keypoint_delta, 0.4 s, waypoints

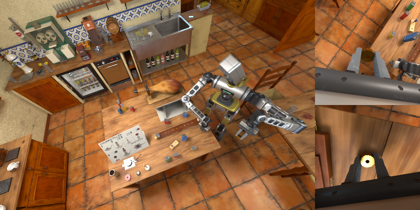R 297 1406 545, -1 100 0, 68 1 -73, 29. L 463 1009 326, -37 87 -33, -66 0 75, 27. Base. Camera 1421, -12 83 54, 99 14 0

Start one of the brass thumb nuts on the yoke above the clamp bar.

R488425497515500480469500513 L500500500518500480482500521 B500500500
